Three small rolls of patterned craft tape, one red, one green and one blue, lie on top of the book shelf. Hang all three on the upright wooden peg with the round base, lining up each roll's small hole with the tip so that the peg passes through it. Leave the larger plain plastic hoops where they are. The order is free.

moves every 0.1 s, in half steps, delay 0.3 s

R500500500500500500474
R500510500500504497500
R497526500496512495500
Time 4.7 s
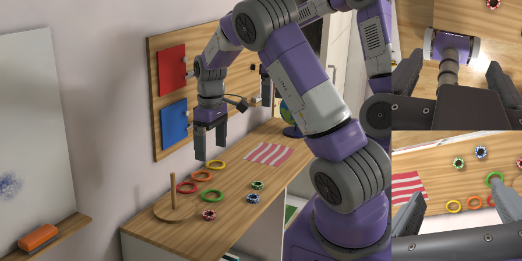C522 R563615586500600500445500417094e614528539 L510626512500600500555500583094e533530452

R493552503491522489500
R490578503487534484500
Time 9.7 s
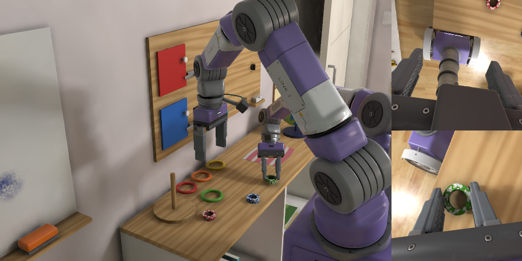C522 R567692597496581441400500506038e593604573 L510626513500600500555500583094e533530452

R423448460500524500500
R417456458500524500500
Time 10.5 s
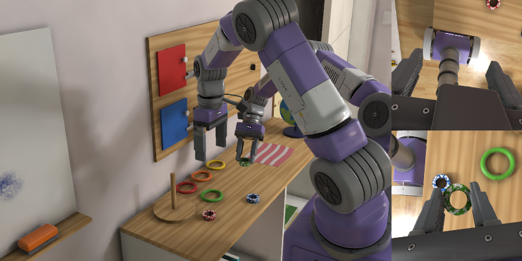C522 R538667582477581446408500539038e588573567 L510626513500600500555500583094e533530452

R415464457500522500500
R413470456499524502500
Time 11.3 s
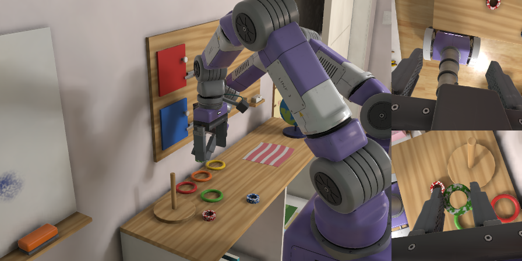C522 R499653563460581457428500569038e574562554 L510626513500600500555500583094e533530452

R456504479500510503500
R473502486500504500500
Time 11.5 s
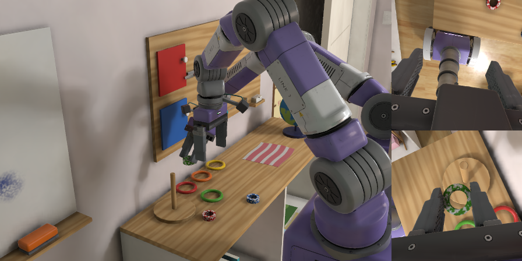C522 R490654558456581461434501575038e569563551 L510626513500600500555500583094e533530452

R487502494
R497500498
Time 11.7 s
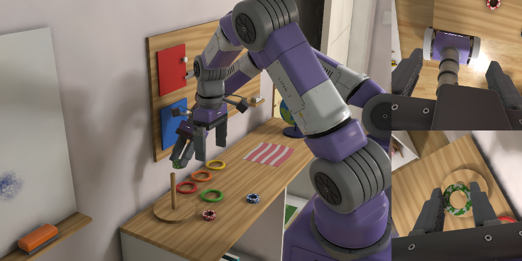C522 R482654555454581464439500579038e565565548 L510626512500600500555500583094e533530452

hold
hold
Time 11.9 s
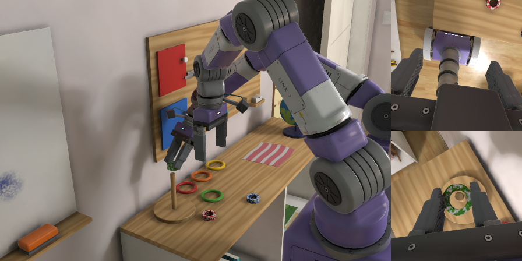C522 R479655553453581465440500580038e563566546 L510626512500600500555500583094e533530452

R500512500
R497526500
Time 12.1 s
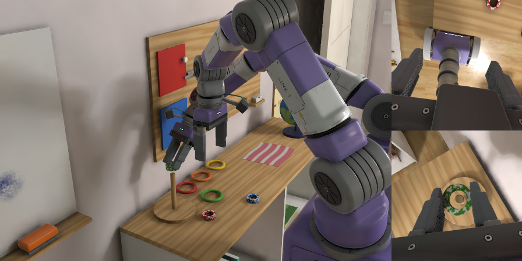C522 R478655553453581465441500580038e562566546 L510626513500600500555500583094e533530452

R497540500
R500548500
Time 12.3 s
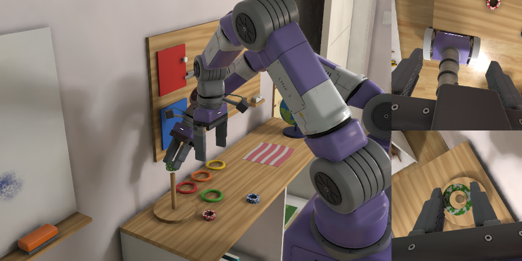C522 R478655553453581465440500580038e562566546 L510626513500600500555500583094e533530452

R500564500
R500578500
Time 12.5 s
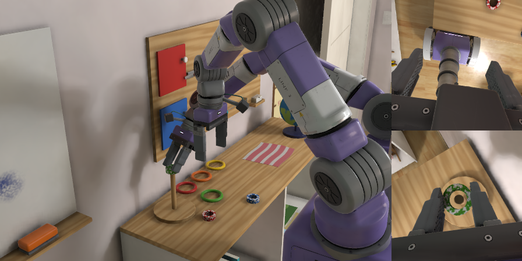C522 R478659553453581465440500580038e562568546 L510626512500600500555500583094e533530452

R500586500
R500584500
